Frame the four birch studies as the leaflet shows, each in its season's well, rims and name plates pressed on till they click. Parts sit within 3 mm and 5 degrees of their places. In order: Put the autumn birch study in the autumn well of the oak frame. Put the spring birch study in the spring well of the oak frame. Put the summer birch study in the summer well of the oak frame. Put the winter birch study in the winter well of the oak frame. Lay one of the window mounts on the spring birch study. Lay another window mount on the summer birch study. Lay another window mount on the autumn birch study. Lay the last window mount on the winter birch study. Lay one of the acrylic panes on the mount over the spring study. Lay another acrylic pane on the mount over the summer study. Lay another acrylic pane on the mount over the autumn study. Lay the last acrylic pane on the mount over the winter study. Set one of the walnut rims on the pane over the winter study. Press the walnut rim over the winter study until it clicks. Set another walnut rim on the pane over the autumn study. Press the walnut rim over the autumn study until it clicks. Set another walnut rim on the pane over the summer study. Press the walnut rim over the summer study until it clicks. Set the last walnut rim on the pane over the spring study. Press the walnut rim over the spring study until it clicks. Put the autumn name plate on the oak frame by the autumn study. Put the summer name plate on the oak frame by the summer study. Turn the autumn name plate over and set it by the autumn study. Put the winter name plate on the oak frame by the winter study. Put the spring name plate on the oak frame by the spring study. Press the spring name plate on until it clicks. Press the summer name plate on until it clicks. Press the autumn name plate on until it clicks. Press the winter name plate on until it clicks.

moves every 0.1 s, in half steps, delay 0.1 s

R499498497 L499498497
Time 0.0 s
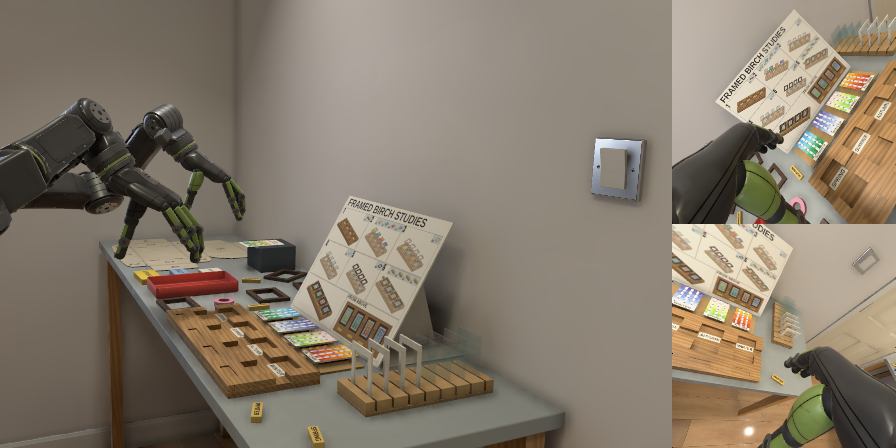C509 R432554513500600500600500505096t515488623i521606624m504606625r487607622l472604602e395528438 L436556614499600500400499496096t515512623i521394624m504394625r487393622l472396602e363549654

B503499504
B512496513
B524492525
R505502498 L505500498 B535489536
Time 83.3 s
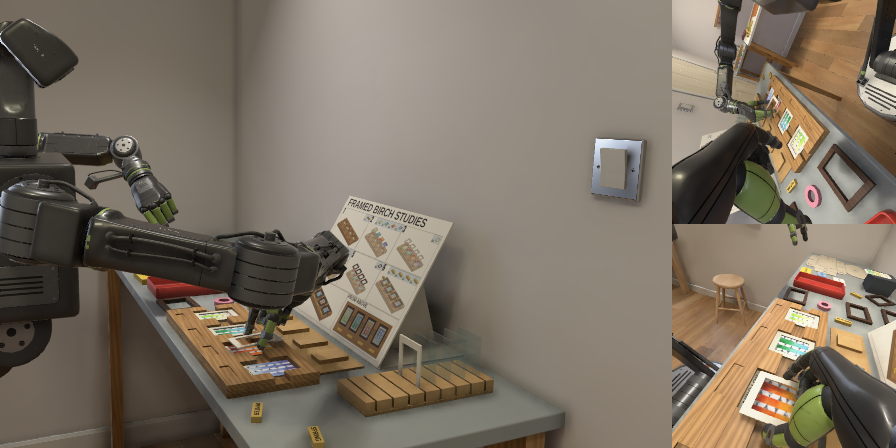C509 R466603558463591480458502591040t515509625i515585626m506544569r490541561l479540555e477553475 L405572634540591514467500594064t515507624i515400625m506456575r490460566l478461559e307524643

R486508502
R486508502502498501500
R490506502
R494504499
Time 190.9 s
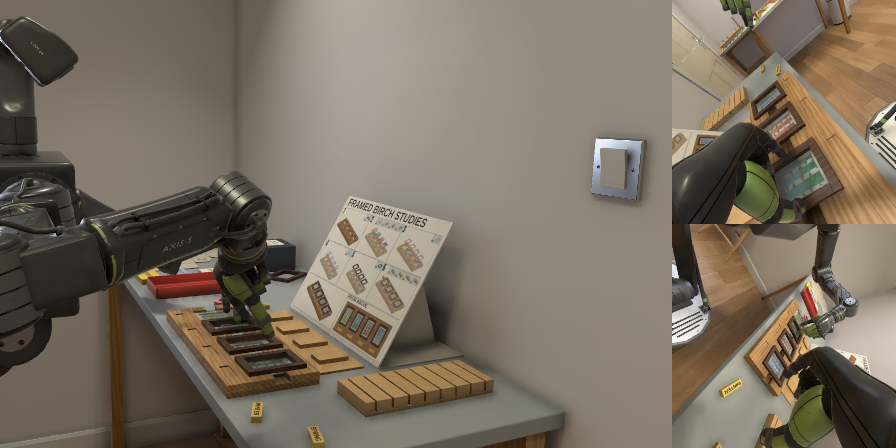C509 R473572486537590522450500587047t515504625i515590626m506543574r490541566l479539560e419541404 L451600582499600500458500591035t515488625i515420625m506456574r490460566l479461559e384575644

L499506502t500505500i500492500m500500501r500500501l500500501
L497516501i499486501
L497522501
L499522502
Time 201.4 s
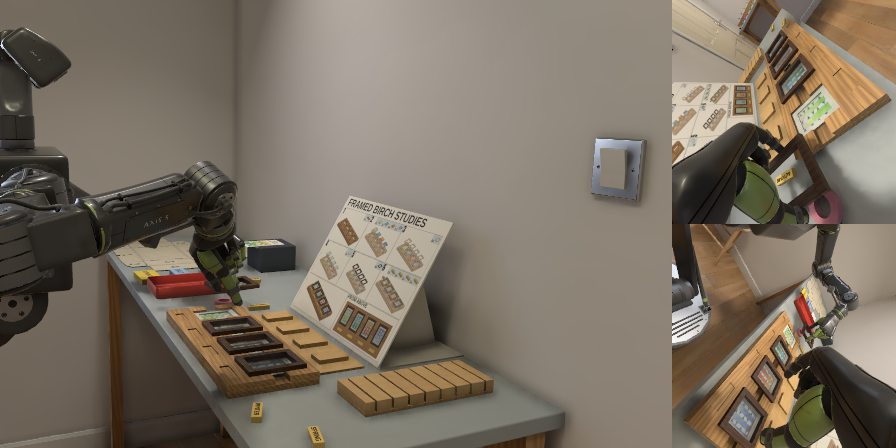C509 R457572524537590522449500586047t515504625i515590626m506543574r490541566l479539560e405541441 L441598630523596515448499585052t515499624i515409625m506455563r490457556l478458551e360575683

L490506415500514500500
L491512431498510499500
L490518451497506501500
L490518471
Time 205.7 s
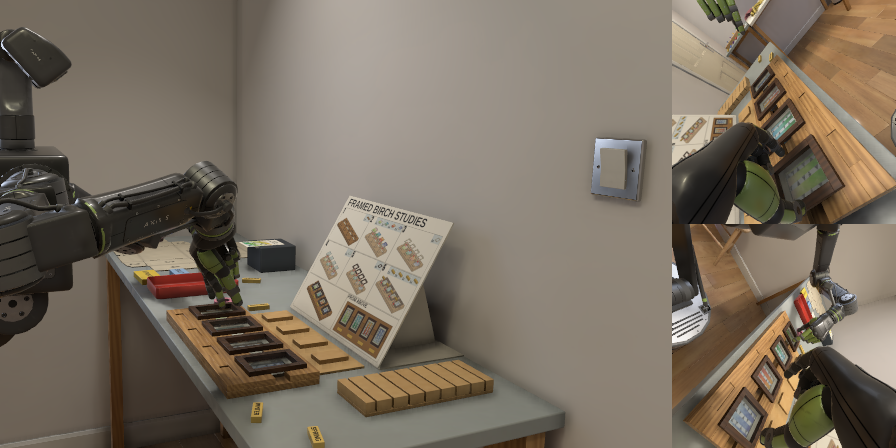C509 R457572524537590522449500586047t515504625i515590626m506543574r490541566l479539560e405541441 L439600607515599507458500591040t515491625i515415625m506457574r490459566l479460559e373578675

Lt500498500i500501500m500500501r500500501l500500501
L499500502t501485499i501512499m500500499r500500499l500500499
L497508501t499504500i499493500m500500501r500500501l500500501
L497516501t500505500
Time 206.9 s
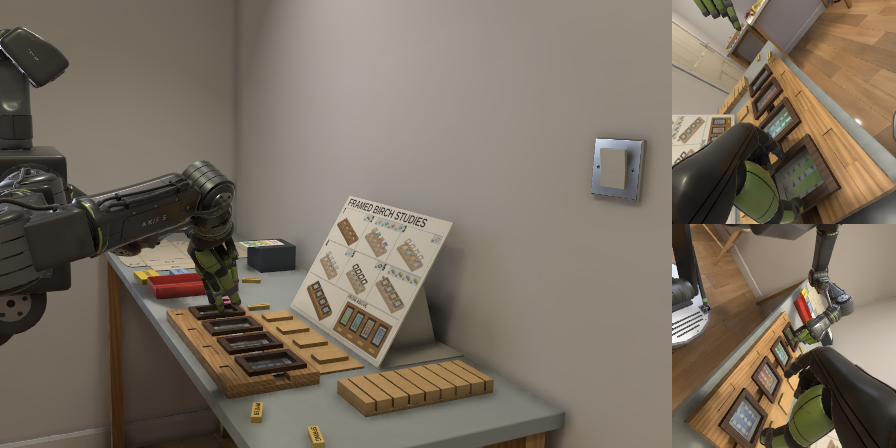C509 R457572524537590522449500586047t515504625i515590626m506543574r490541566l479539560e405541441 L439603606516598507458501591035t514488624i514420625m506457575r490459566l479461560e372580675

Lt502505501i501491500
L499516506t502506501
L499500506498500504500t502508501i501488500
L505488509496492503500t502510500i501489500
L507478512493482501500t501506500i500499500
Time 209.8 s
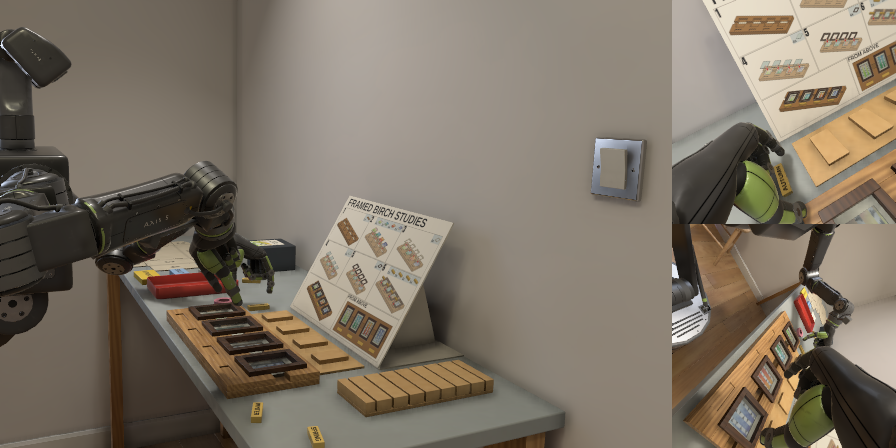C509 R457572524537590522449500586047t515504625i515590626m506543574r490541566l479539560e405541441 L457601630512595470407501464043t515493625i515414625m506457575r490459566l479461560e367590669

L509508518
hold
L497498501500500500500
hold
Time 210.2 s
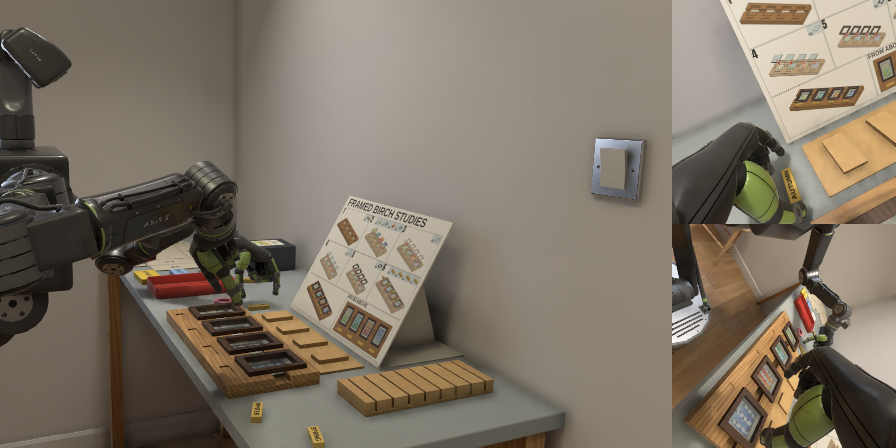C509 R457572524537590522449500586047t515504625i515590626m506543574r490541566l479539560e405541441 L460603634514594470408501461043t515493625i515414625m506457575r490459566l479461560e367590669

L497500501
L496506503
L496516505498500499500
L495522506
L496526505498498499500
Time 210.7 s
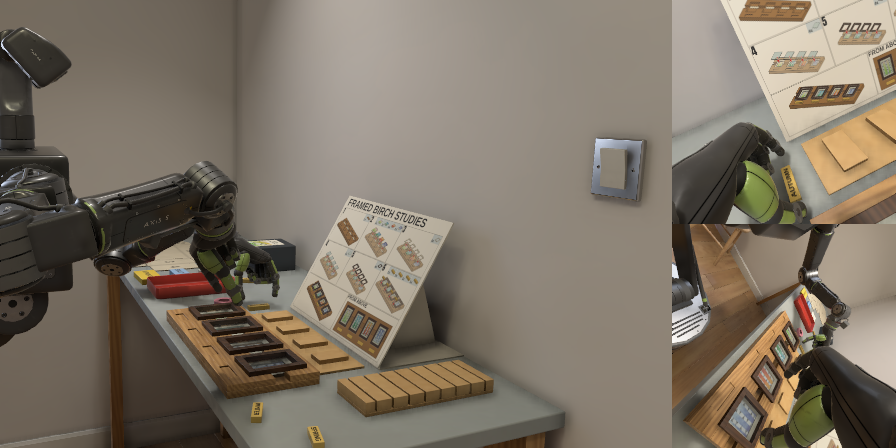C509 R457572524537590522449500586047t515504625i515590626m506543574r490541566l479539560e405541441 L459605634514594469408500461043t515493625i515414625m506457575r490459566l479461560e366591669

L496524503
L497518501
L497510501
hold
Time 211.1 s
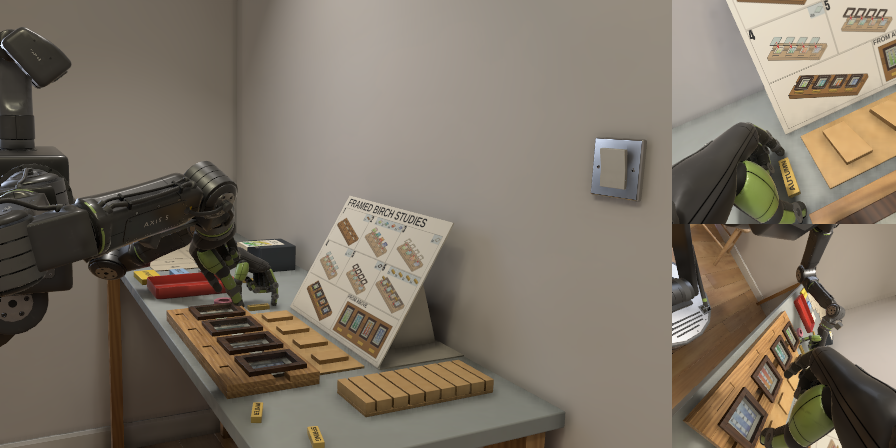C509 R457572524537590522449500586047t515504625i515590626m506543574r490541566l479539560e405541441 L459610635514594468408500460043t515493625i515414625m506457575r490459566l479461560e363593668

hold
Lt500489500i500511500
hold
Lt500490500i501505500
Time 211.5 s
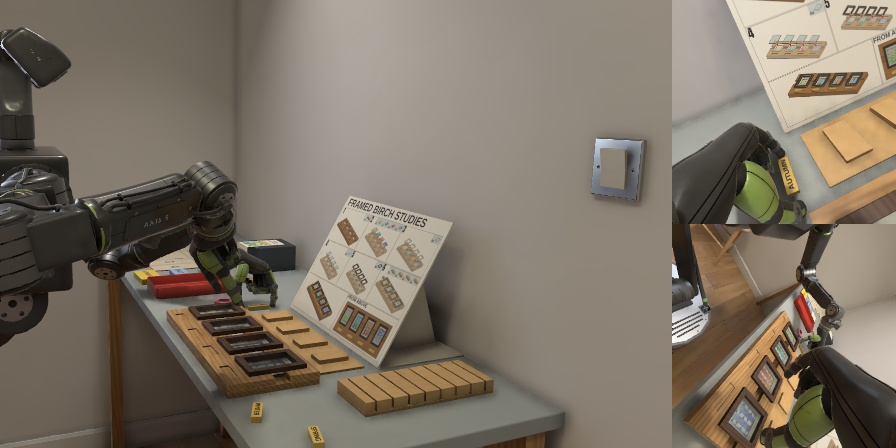C509 R457572524537590522449500586047t515504625i515590626m506543574r490541566l479539560e405541441 L459610635514594468408500460036t515489625i515420626m506457575r490459566l479461560e363593668

Lt499498500i500503500
Li501505500m500500499r500500499
Lt500496499i501510499m500500497r500500497l500500498
Lt500494499l501500497
Lt500491499i500510499m500500497r500500497
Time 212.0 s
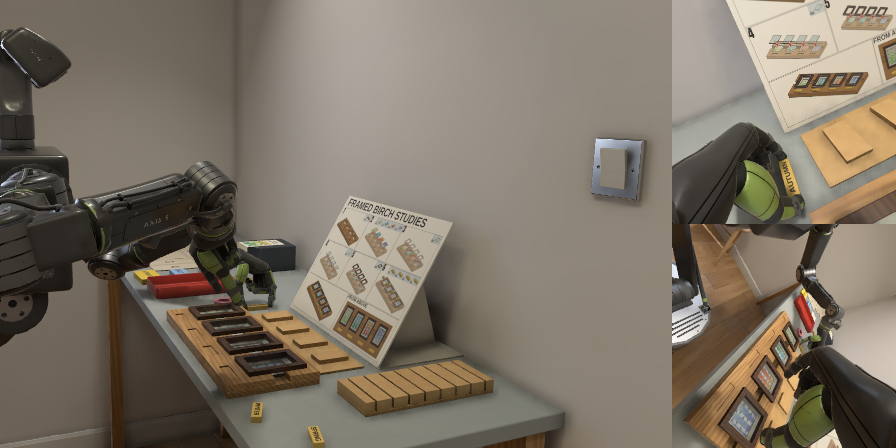C509 R457572524537590522449500586047t515504625i515590626m506543574r490541566l479539560e405541441 L459610635514594468408500460030t515486625i515424626m506457573r490459565l479461559e363593668

Lt500490499m500500497r500500497l501499497
Lt500491499m500500497r500500497
Lm500500497r500500497l500500498
L499492502i501509498m500500497r500500497l500500498
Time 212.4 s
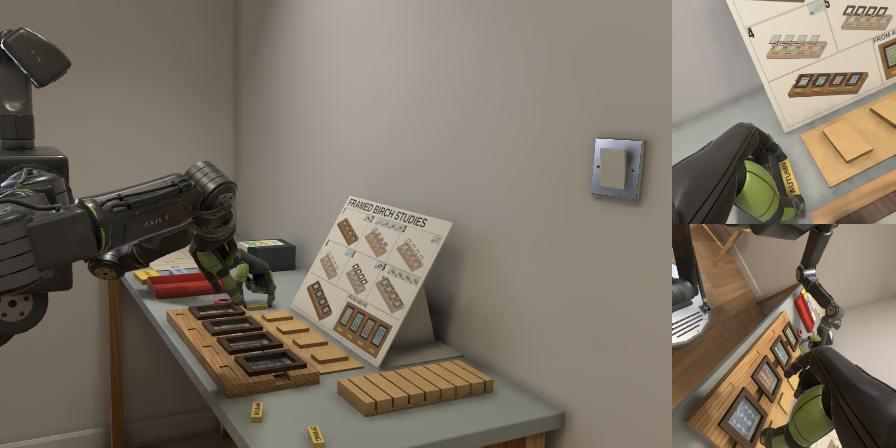C509 R457572524537590522449500586047t515504625i515590626m506543574r490541566l479539560e405541441 L459610635514594468408500460030t515486624i515425626m506457569r490459561l479460555e363593668

L499478502
L499466493501506498500m500500497r500499497l500499498
L497462479500512500500
L496468462500520500500
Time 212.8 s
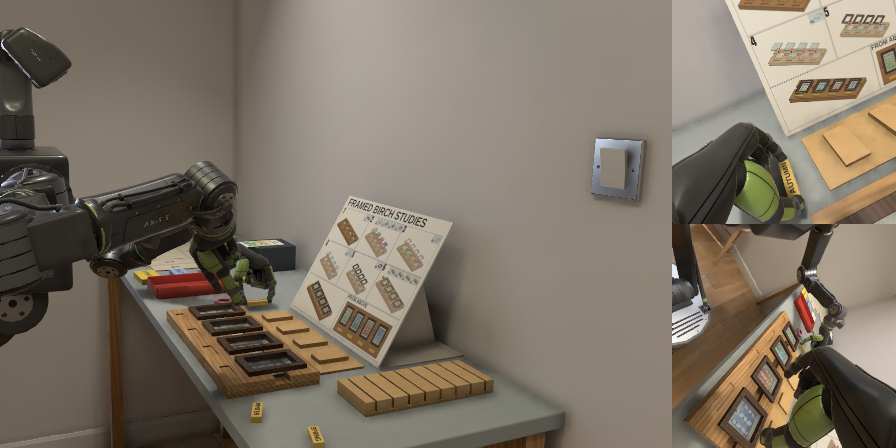C509 R457572524537590522449500586047t515504625i515590626m506543574r490541566l479539560e405541441 L459607634514594469408501461030t515486624i515425625m506456566r491459558l479459553e364592669

L497476450502530501500m500499498r499499499l500499498
L495486442502534501500
L495488437503536499500
L494488435503536499500
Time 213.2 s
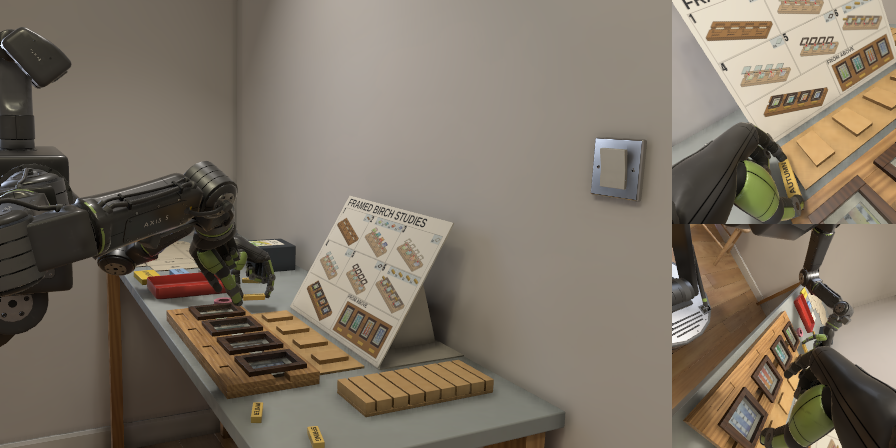C509 R457572524537590522449500586047t515504625i515590626m506543574r490541566l479539560e405541441 L458601624507594467402501481030t515486624i515425625m506456563r490458556l478458551e369590668

L493490437502536501500
L492492434502536501500
L494492435502536501500
L492494434500536500500
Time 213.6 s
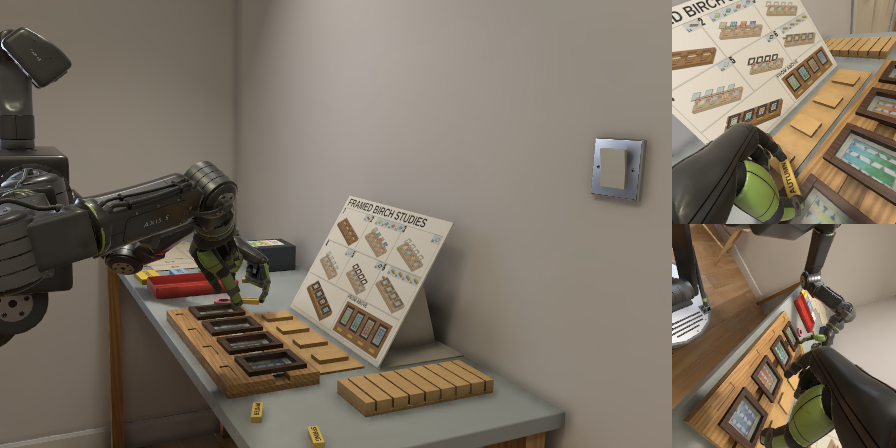C509 R457572524537590522449500586047t515504625i515590626m506543574r490541566l479539560e405541441 L456600609498595469400501508030t515486624i515425625m506455563r490458556l478458551e375588665

L492496434500536500500
L492498434502536501500
L490498433502536501500
L490498433502536501500
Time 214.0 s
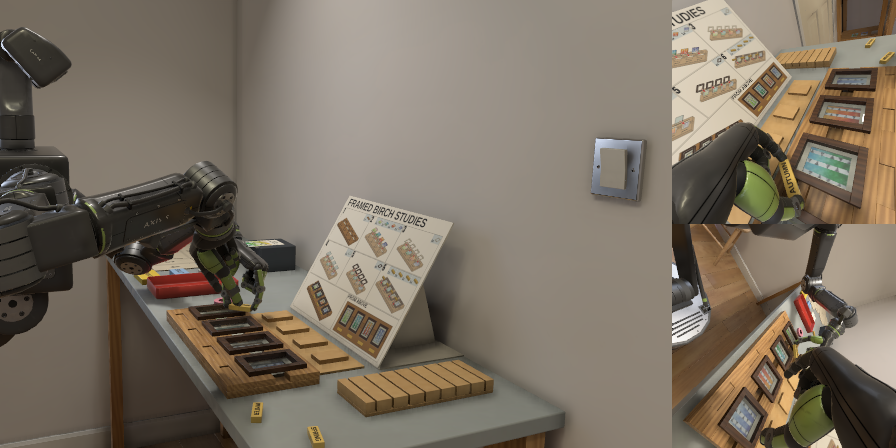C509 R457572524537590522449500586047t515504625i515590626m506543574r490541566l479539560e405541441 L454599594489595472407500536030t515486624i515425625m506455563r490458556l478458551e383587660

L490498433502536501500
L490496433500536500500
L490496433501536498500
L490498433503536499500
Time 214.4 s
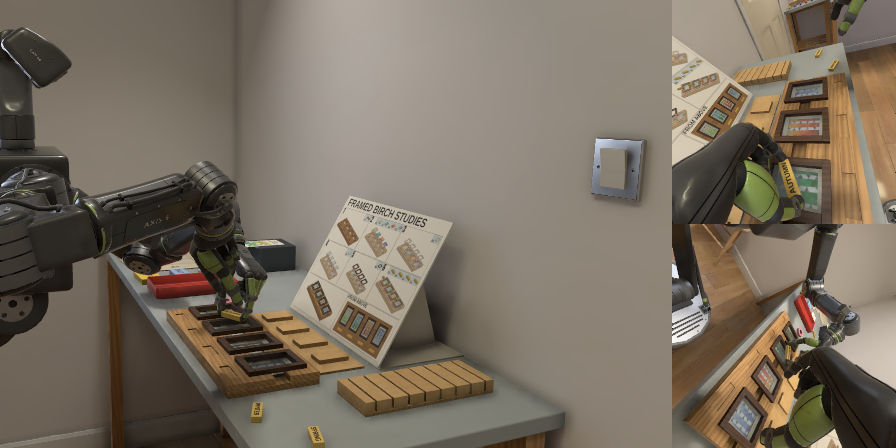C509 R457572524537590522449500586047t515504625i515590626m506543574r490541566l479539560e405541441 L452599580481596477420499560030t515486624i515425625m506455563r490458556l478458551e391585652

L490498433502536501500
L490498433502536501500
L489498435500534500500e539468461
L489500439500530500500e537458474
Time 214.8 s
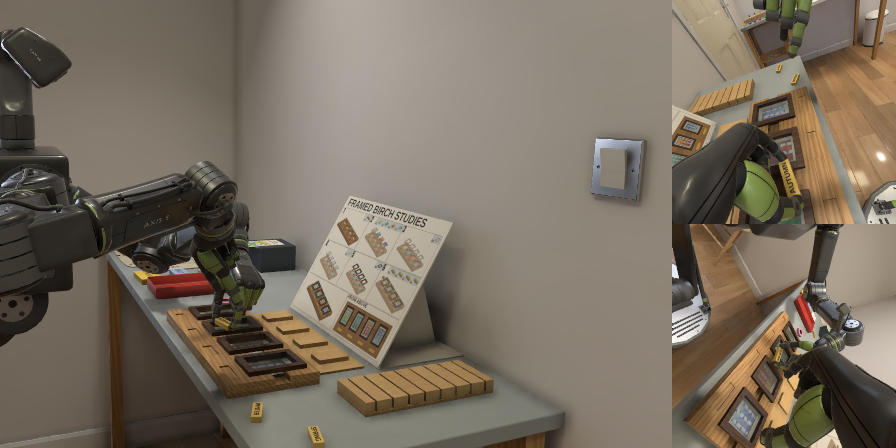C509 R457572524537590522449500586047t515504625i515590626m506543574r490541566l479539560e405541441 L450599565476596485440497580030t515486624i515425625m506455563r490458556l478458551e398582642

L490504446500526500500e531462473
L490508455500518500500e522470477
L491516469500508500500e514478489
L493516483e508488497
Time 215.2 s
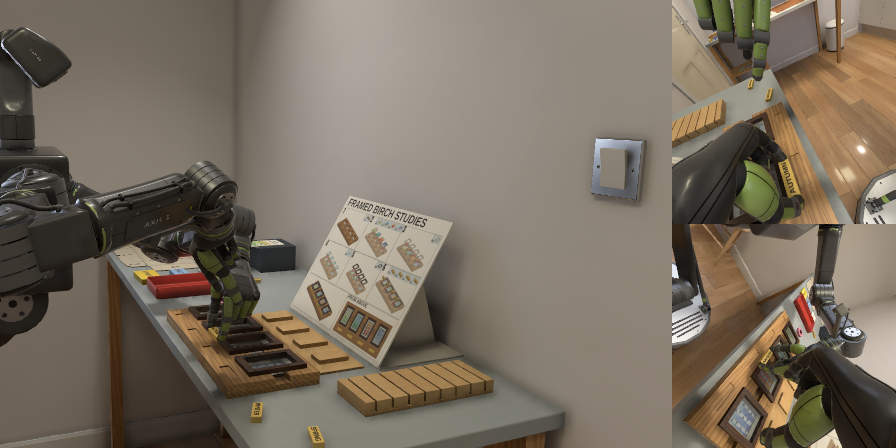C509 R457572524537590522449500586047t515504625i515590626m506543574r490541566l479539560e405541441 L447600553473596491457496590030t515486624i515425625m506455563r490458556l478458551e405574636

hold
hold
hold
hold
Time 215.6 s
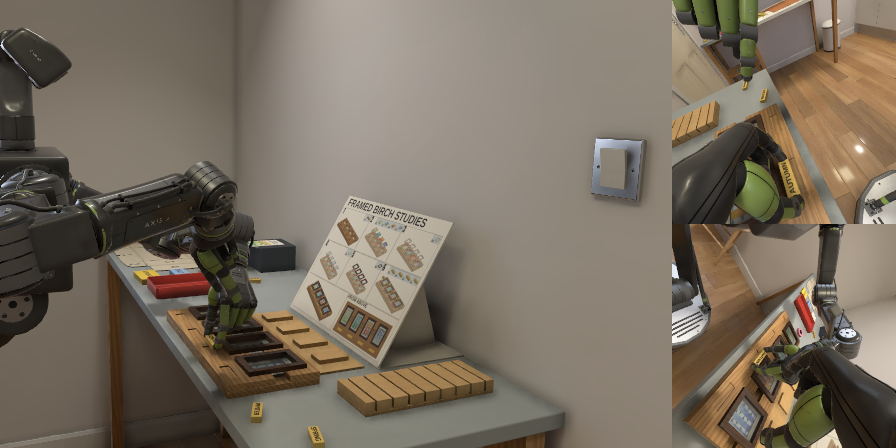C509 R457572524537590522449500586047t515504625i515590626m506543574r490541566l479539560e405541441 L447603551473596491458496590030t515486624i515425625m506455563r490458556l478458551e406572636

L495502496502500496500
L493506492504500495500e504488500
L493508492e506484501
L495504496e505486503
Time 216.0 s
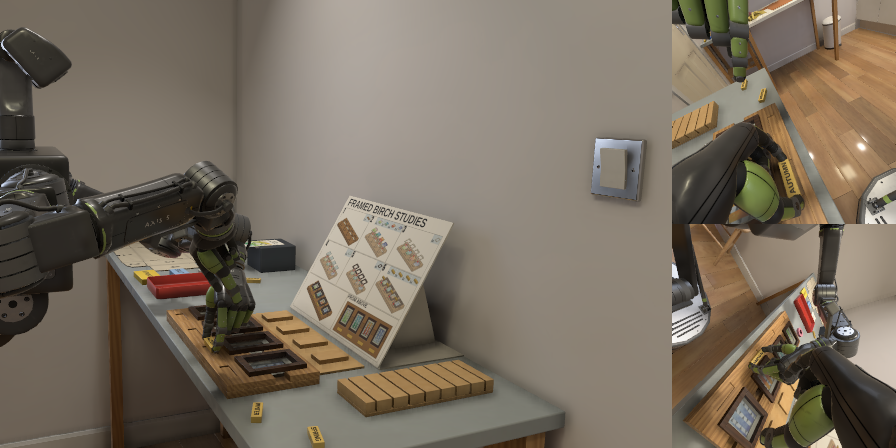C509 R457572524537590522449500586047t515504625i515590626m506543574r490541566l479539560e405541441 L446604549474596493458495590030t515486624i515425625m506455563r490458556l478458551e406571636

L495504497496500500500e500496504
L496502498491500500500e498500508
hold
Lt500493500i501506500r500499499
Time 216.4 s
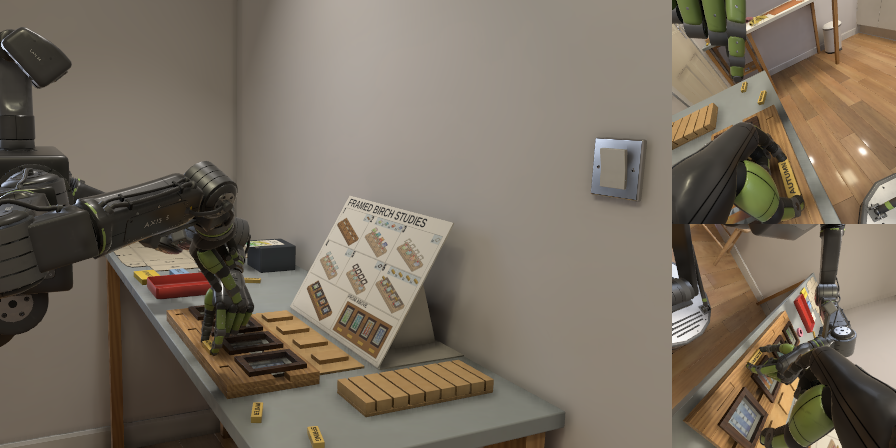C509 R457572524537590522449500586047t515504625i515590626m506543574r490541566l479539560e405541441 L446605549474596489457499590031t515486624i515426625m506455563r490458556l478458551e406570638

Lt500497500i500502500r500499500
Lt500501500i500499500r500501500
Lt500503500i500496500r500501500
Lt500504500i500494500
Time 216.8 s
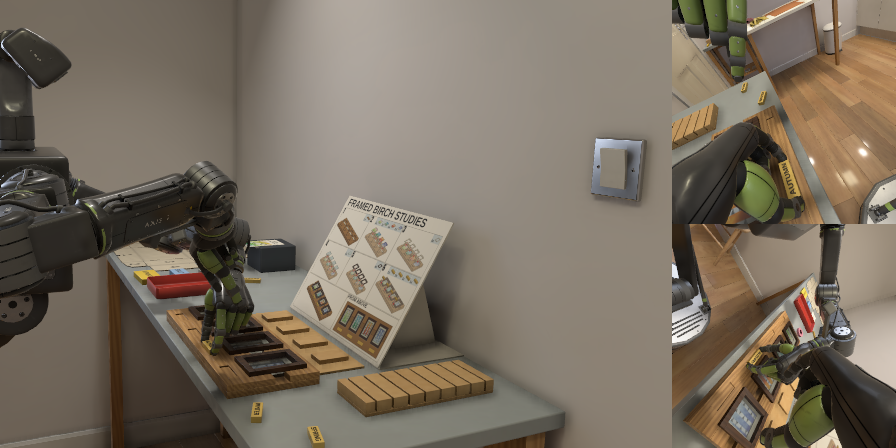C509 R457572524537590522449500586047t515504625i515590626m506543574r490541566l479539560e405541441 L446605548474596489457499590033t515488624i515425625m506455563r490458556l478458551e407570638

Lt500504500i500491500m500501505r500501504l500502504
Li500491500m500500506l500501503
Li500492500m500500506r500501507l501502506
Lm500500506l501501503
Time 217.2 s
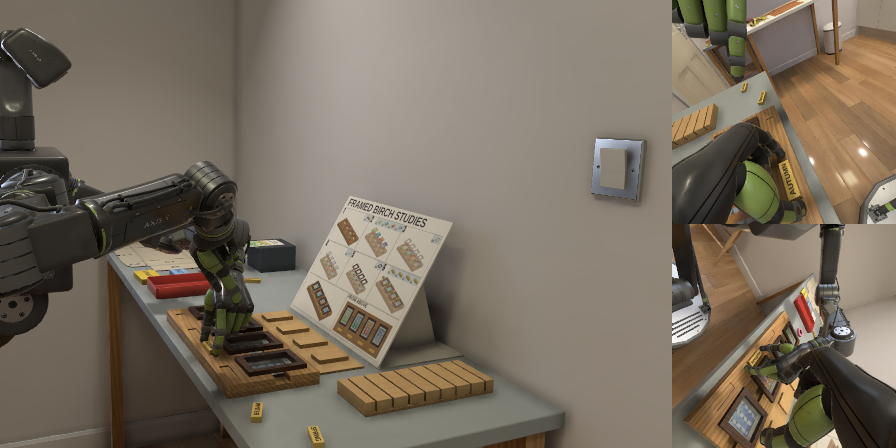C509 R457572524537590522449500586047t515504625i515590626m506543574r490541566l479539560e405541441 L446605548474596489457499590040t515492624i515417625m506456568r490459560l478460554e406570638

Lt500499500m500501505r500500504l500500502
Lt500497500i500502500r500500503l500500503
Lt500492500i501508500m500500499r500500501l500500502
Lt500490500i501511500m500500497r500500497l501500498
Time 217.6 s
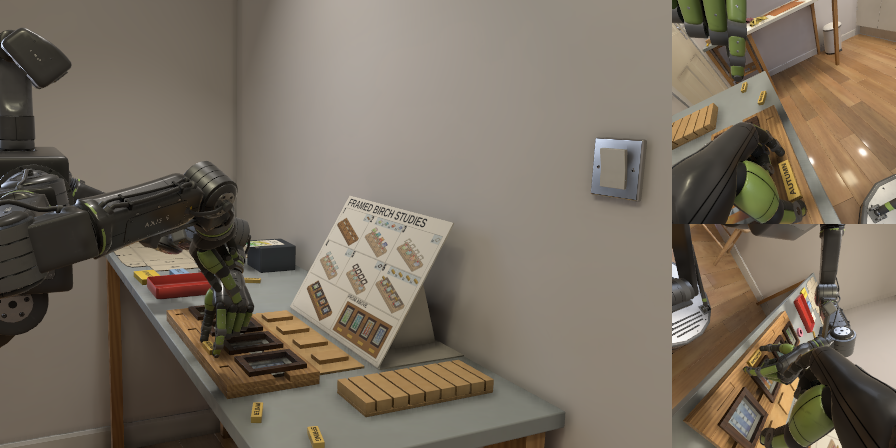C509 R457572524537590522449500586047t515504625i515590626m506543574r490541566l479539560e405541441 L446605548474596489457499591040t515491624i515415625m506457574r490460565l478460558e406570638

L497498501m500500497r500500497l501499497
L499484502t500492499i500506499m500500497r500500497e505482504
L499470506i500503500m500500497r500500498l500500498e507462517
L499468530501494498500t500498500i500501500m500500499r500500499l501500500e502458537
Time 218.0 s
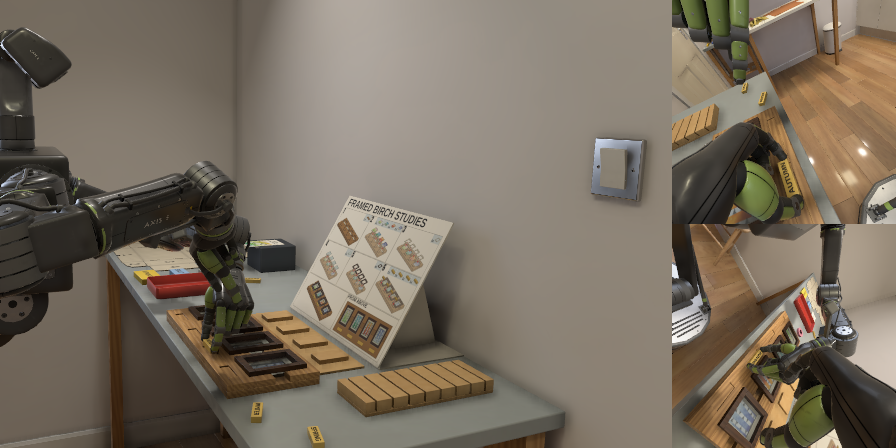C509 R457572524537590522449500586047t515504625i515590626m506543574r490541566l479539560e405541441 L446603549474596489457499590030t515485624i515423625m506457570r490460562l479460555e407568639

L500474560501486498500t500504500i500495500m500500503r500500502l501501502e488472557
L501480585502480496500t500508500i500492500m500500506r500499504l500501504e474484572
L501482600502478496500t500508500i500492500r500500504l500501504e464488578
L500484606504478497500t500505500l500500502
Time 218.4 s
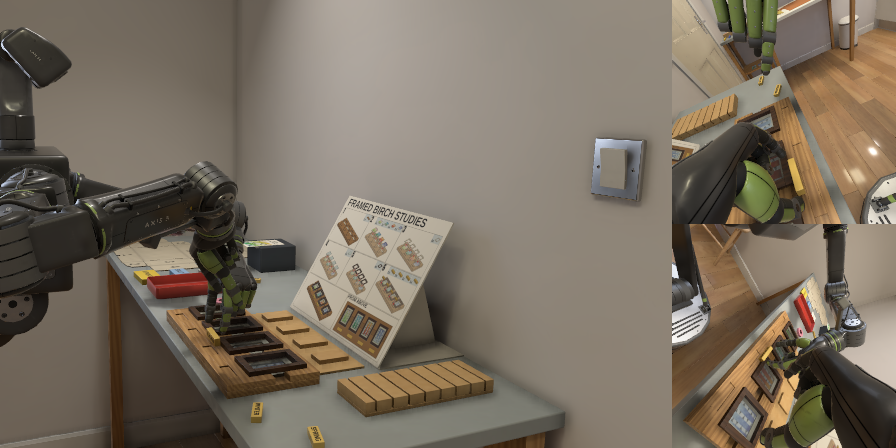C509 R457572524537590522449500586047t515504625i515590626m506543574r490541566l479539560e405541441 L446598563478597488447498585038t515489624i515417625m506457573r490459564l479461558e405562651

L502484607504476497500l500500501
L503486608504476497500
L501488609504478497500
L499490608505478498500
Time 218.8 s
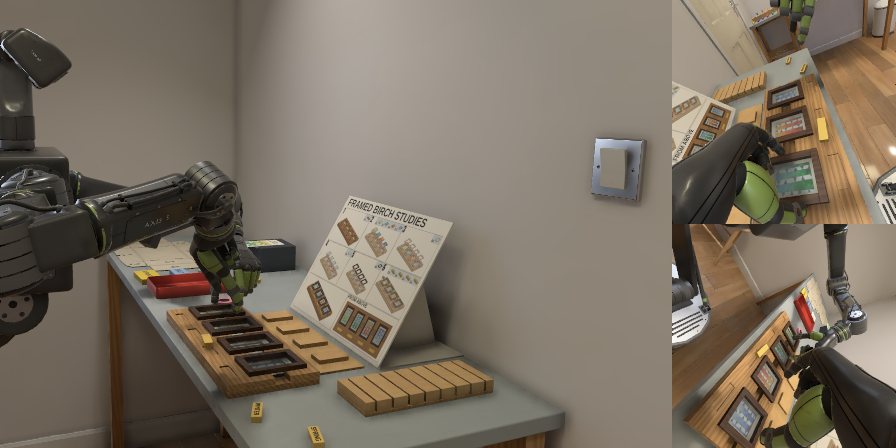C509 R457572524537590522449500586047t515504625i515590626m506543574r490541566l479539560e405541441 L448595587482598487433498574043t515493624i515414625m506457574r490460566l479461559e394560668

L498494610505476498500e440484555
L498498610506476496500e441484549
L497498607506478496500e442488543
L497500607506478496500e442492537
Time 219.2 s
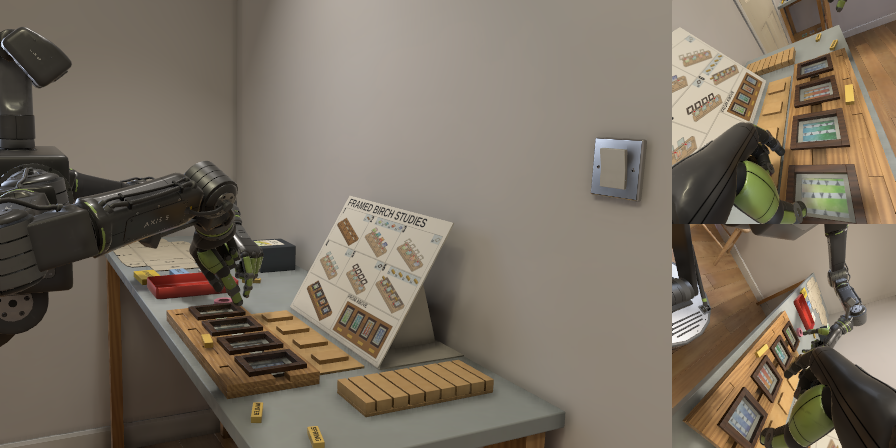C509 R457572524537590522449500586047t515504625i515590626m506543574r490541566l479539560e405541441 L448595611487598488421497561043t515493624i515414625m506457574r490460566l479461559e380557680

L496500609506478496500e439490535
L495500611505478498500
L496500609504478497500
L496502609504478495500
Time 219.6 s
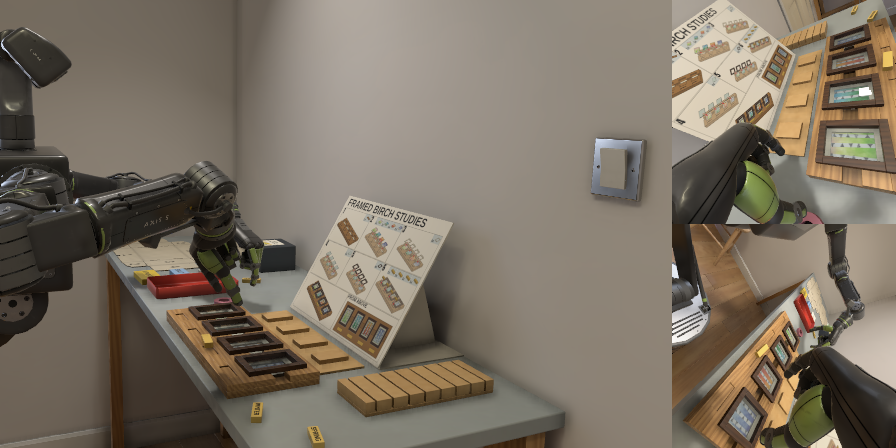C509 R457572524537590522449500586047t515504625i515590626m506543574r490541566l479539560e405541441 L448595634491599489411497546043t515493624i515414625m506457574r490460566l479461559e367555688

L496504609506478496500
L496504609506478496500
L496504609506478496500
L496508609506478496500e469490509
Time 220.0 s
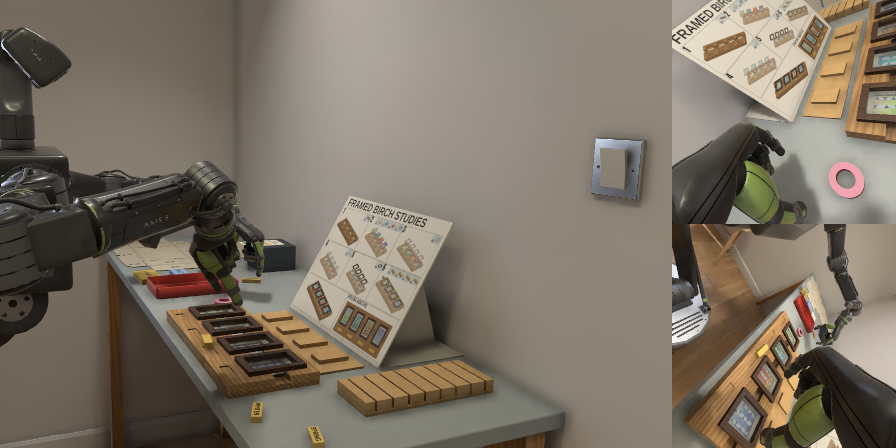C509 R457572524537590522449500586047t515504625i515590626m506543574r490541566l479539560e405541441 L448596658496600492405498531043t515493624i515414625m506457574r490460566l479461559e356554692

L497510607506478496500e474490508
L498510606505478498500
L497508603505478498500
L497512589506480496500
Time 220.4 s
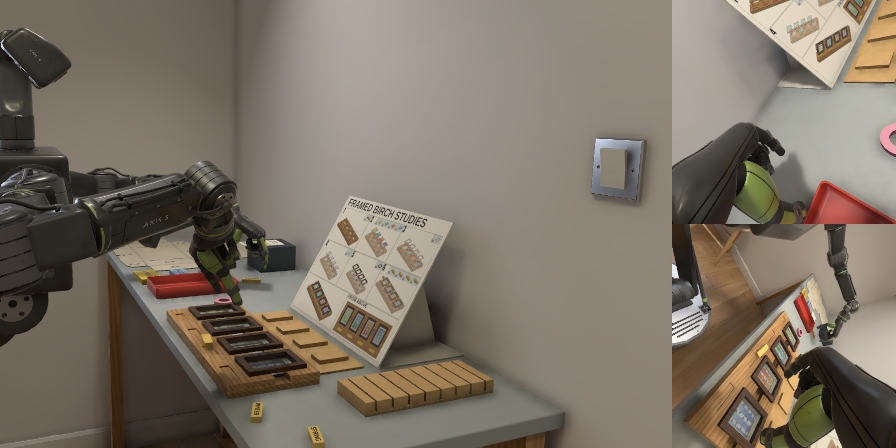C509 R457572524537590522449500586047t515504625i515590626m506543574r490541566l479539560e405541441 L449598682499600495401499514043t515493624i515414625m506457574r490460566l479461559e350553694

L497516572504484495500
L498518550504490497500
L499518530503494499500
L500512513
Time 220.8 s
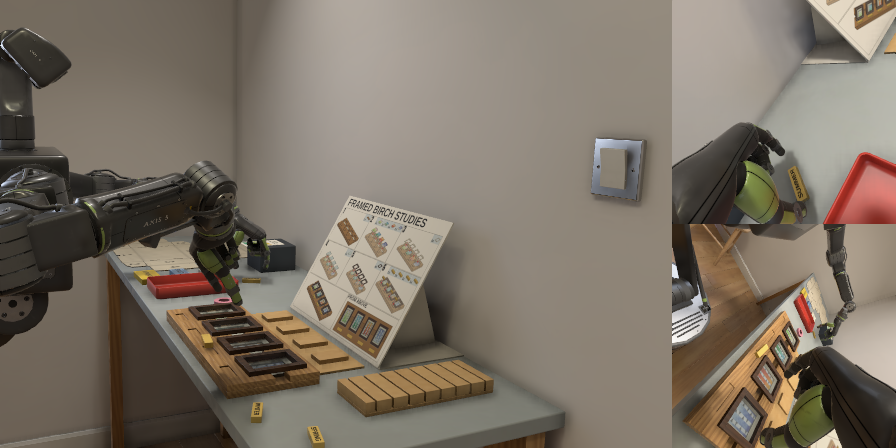C509 R457572524537590522449500586047t515504625i515590626m506543574r490541566l479539560e405541441 L449602696501600498400501504043t515493624i515414625m506457574r490460566l479461559e348554694

hold
L498498499
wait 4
L499498497
hold
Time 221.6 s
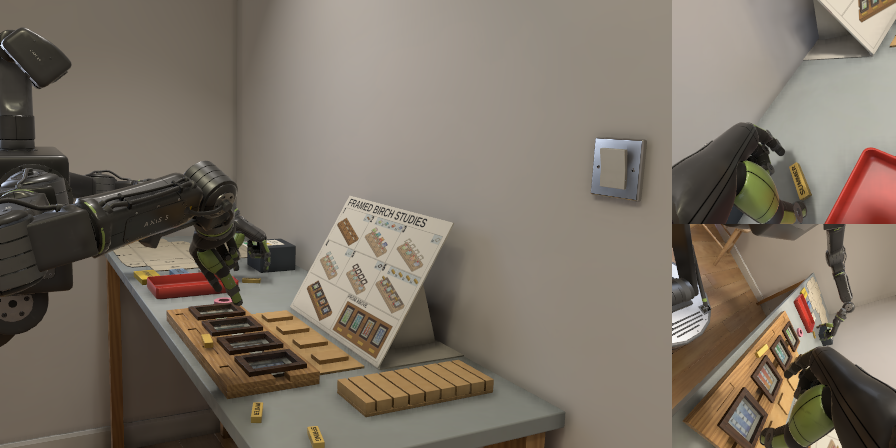C509 R457572524537590522449500586047t515504625i515590626m506543574r490541566l479539560e405541441 L449603697501600498400501503043t515493624i515414625m506457574r490460566l479461559e349554694

hold
hold
L499506502
L499516502500502500500
L499524502
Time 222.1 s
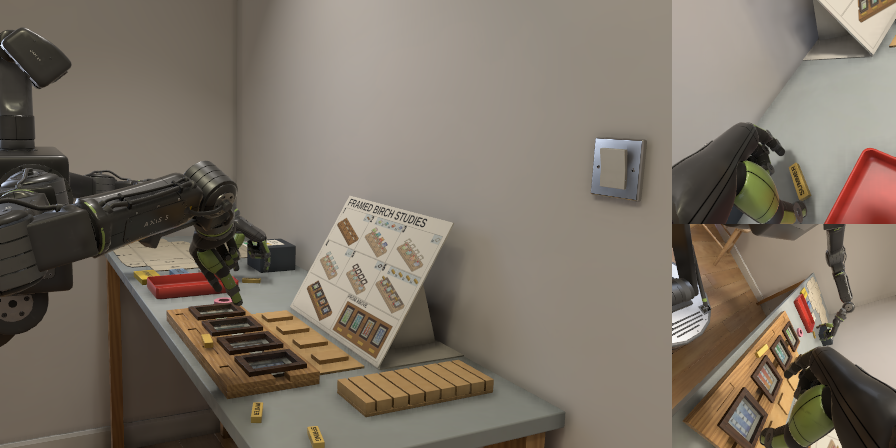C509 R457572524537590522449500586047t515504625i515590626m506543574r490541566l479539560e405541441 L449604697501600498400501503043t515493624i515414625m506457574r490460566l479461559e349555694

L499524502
L497522501500502500500
L497518501
L498510499
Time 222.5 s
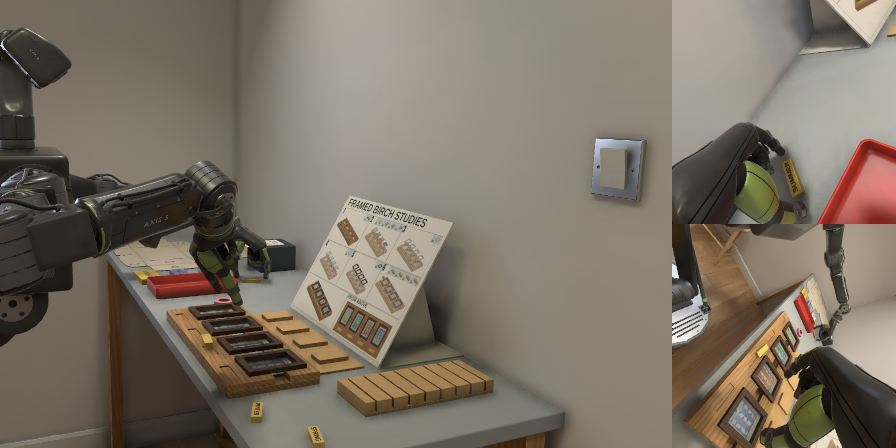C509 R457572524537590522449500586047t515504625i515590626m506543574r490541566l479539560e405541441 L448609697501600498400501505043t515493624i515414625m506457574r490460566l479461559e349557693

L498502499
hold
Lt500494500i500506500
Lt500498500i500502500
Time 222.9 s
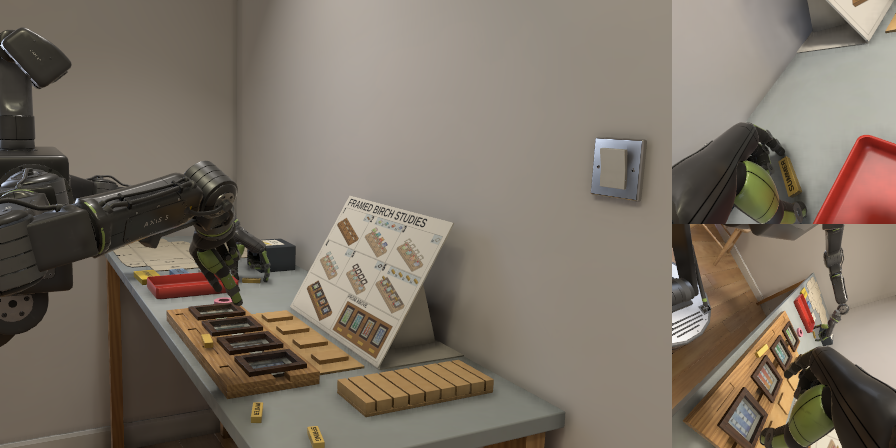C509 R457572524537590522449500586047t515504625i515590626m506543574r490541566l479539560e405541441 L448611697501600498400501505042t515493624i515414625m506457574r490460566l479461559e349557693

Lt500493500i500507500m500500498r500500499l500500499
Lt500496500i500505500m500499500r500500501l500500501
Lm500500501l500500501
Lt500497500i500505500m500500501r500500501
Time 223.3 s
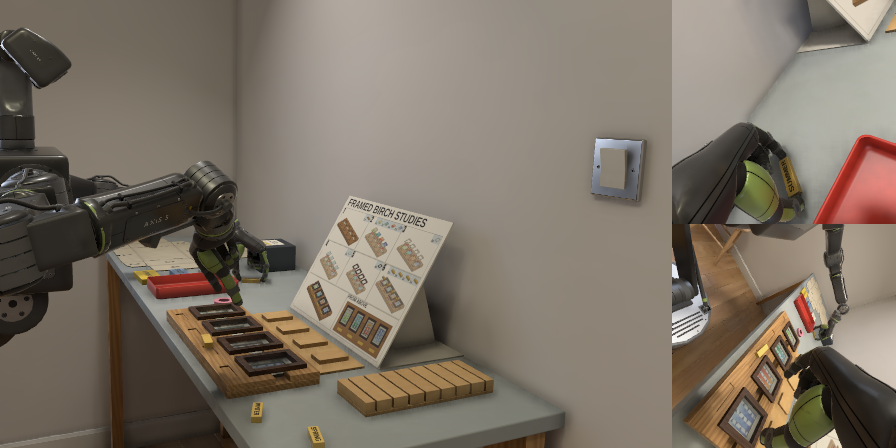C509 R457572524537590522449500586047t515504625i515590626m506543574r490541566l479539560e405541441 L448611697501600498400501505033t515486624i515421625m506456574r490460566l479461559e349557693

Lt500497500
Lt500501500i499500500
Lt500496500i500503500m500500499r500500499l500500499
Lt501491499i501508499m500500497r500500497l501500497
hold
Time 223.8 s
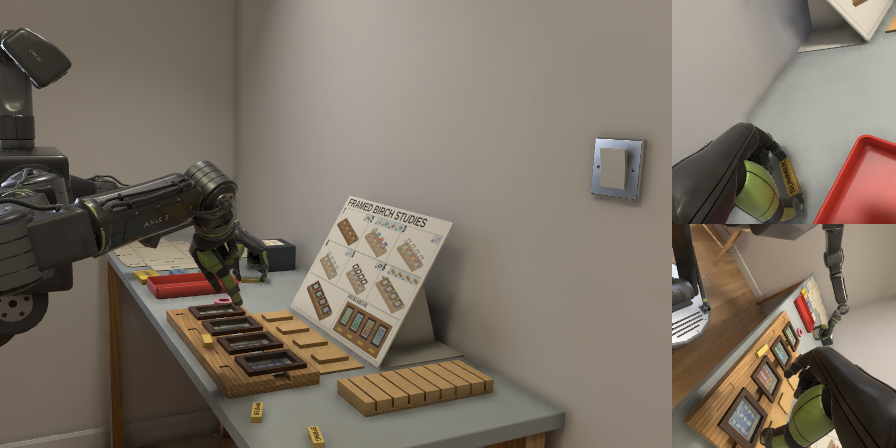C509 R457572524537590522449500586047t515504625i515590626m506543574r490541566l479539560e405541441 L448611697501600498400501505031t515486624i515423625m506456574r490460566l478461559e349557693

Lt501490499i501509499m500500497r500500497l501499497
Lt500491499m500500497r500500497l501500497
Li501509499m500500497r500500497l500500498
Lm500500497r500500497l500500498
L500496500
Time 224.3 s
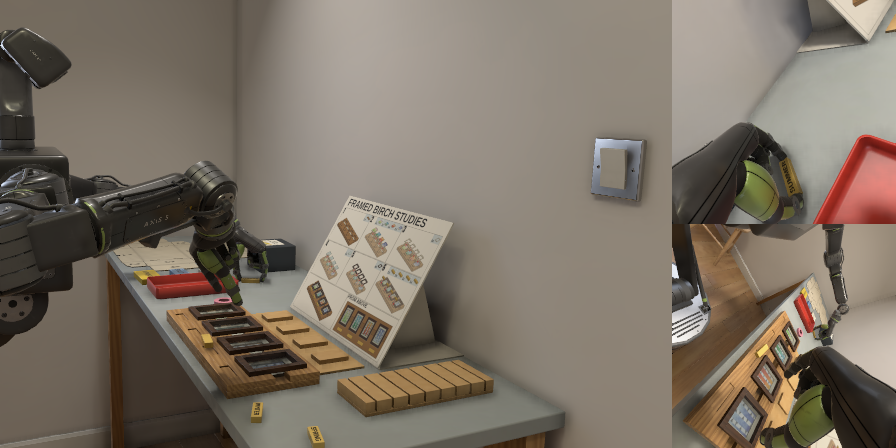C509 R457572524537590522449500586047t515504625i515590626m506543574r490541566l479539560e405541441 L448611697501600498400501505029t515484624i515424625m506456569r490460561l479461555e349557693

L500484500m500500497r500500497l500499498
L496468498
L490456484500504500500m500500497r500499498l500499498
L483450465501510498500e483476507
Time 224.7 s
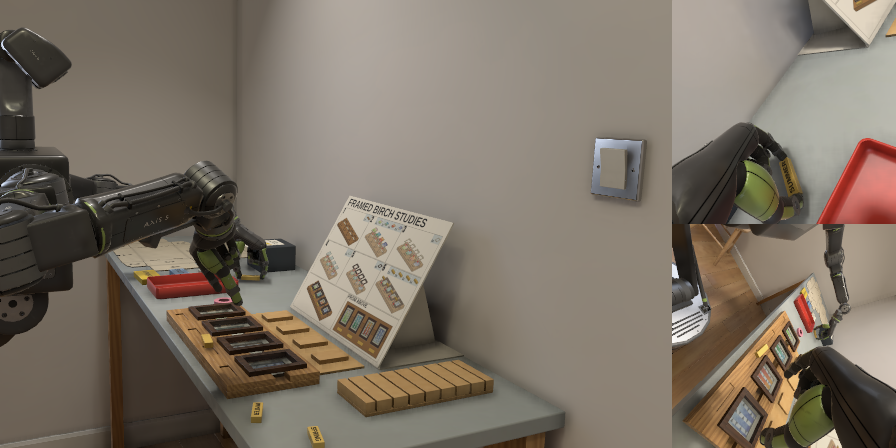C509 R457572524537590522449500586047t515504625i515590626m506543574r490541566l479539560e405541441 L448608697501600498400501505029t515484624i516424625m506456566r491460558l479460553e349556693

L473450440503518499500
L466454424504524502500t501491499m500499498r499499499l500499499
L463460411504526502500
L466462406502526501500
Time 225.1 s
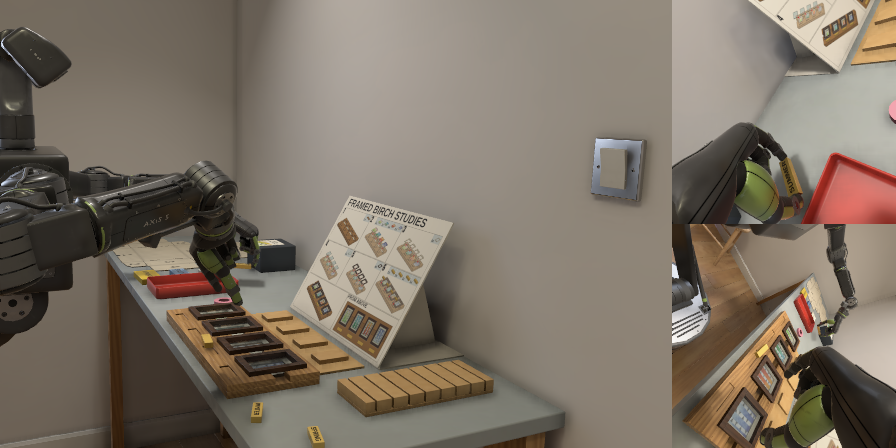C509 R457572524537590522449500586047t515504625i515590626m506543574r490541566l479539560e405541441 L443598686501600500402501517029t515484624i516424625m506456564r490459557l478459552e343552695

L472470402502526501500r500499499
L476480397502528501500
L481490396502528501500
L487496394502526501500e530502497
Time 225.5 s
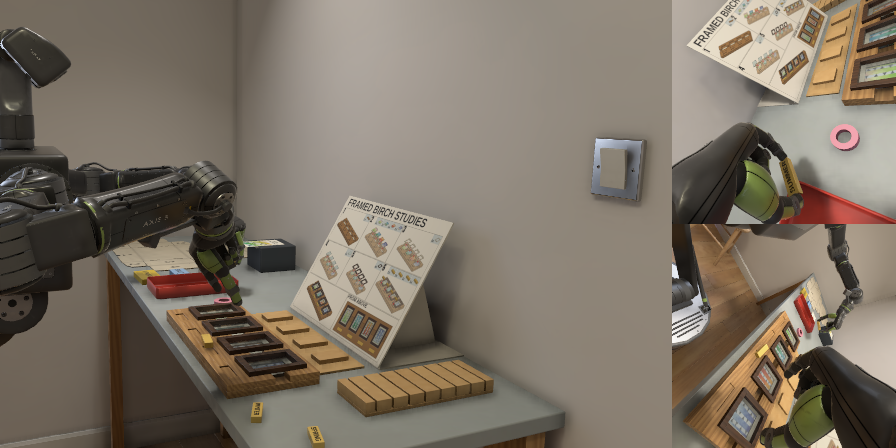C509 R457572524537590522449500586047t515504625i515590626m506543574r490541566l479539560e405541441 L436591665501600503407500537030t515484624i516424625m506455563r490458556l478458551e341550695

L489500393502526501500e538504496
L489500393500526500500e546506493
L489500395499524502500
L489498395500524500500
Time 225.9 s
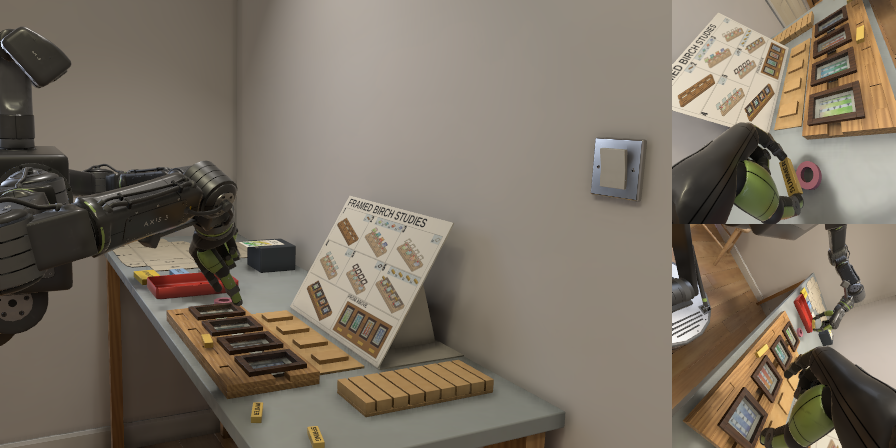C509 R457572524537590522449500586047t515504625i515590626m506543574r490541566l479539560e405541441 L433591641501600504416499554030t515484624i516424625m506455563r490458556l478458551e349551694

L489498395500526500500
L487500394502526501500
L488498392502526501500
L489498395500526500500
